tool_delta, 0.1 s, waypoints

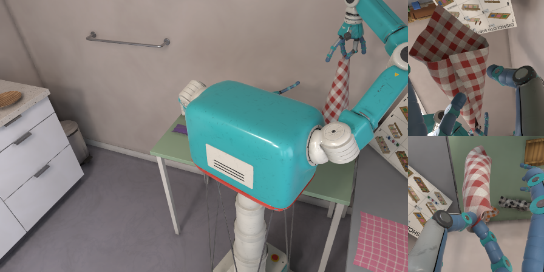R 484 538 1092, 0 100 -1, -27 1 96, 0, tips 0 -8 121, 75 0 122, 0 3 119, -75 0 122. L 347 807 1203, 95 11 -30, 20 53 83, 39, tips 0 26 124, 96 0 108, 0 -26 123, -91 0 113. Base. Camera 1095, -6 62 78, 100 9 0

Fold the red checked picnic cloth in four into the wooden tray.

R500500500500500498500t500527476i501500500m500467465r500500500 L500502505500497492500i500500500m500500500r497500497
